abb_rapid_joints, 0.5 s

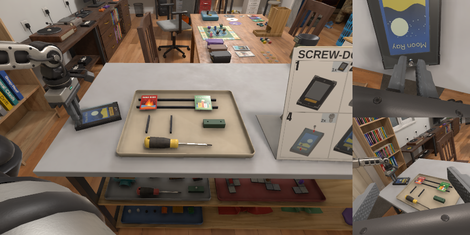R joints 60 35 -4 119 -75 77 0, 375 -107 440, 24 96 -15, 97 -25 -5, 110. L joints 50 103 -71 93 -82 69 -62, 280 580 33, 0 0 -100, -79 -61 0, 16. Torso joints 353. Base. Head 34 43. Camera 108 47 432, 60 41 -68, 57 -82 0
T_ROB_R: MoveAbsJ [59.7,35.4,-4.3,119.1,-74.8,77.4,0.4], vmax, fine, tool0;
T_ROB_R: g_MoveTo 110.0;
T_ROB_L: MoveAbsJ [49.8,102.7,-71.2,93.3,-82.4,69.3,-62.0], vmax, fine, tool0;
T_ROB_L: g_MoveTo 16.3;
Set_torso [353.3];
Set_base [0.0,0.0,0.0];
Set_head [34.5,42.9];

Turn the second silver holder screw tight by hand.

T_ROB_L: MoveAbsJ [45.7,103.1,-68.1,93.4,-81.7,68.4,5.4], vmax, fine, tool0;
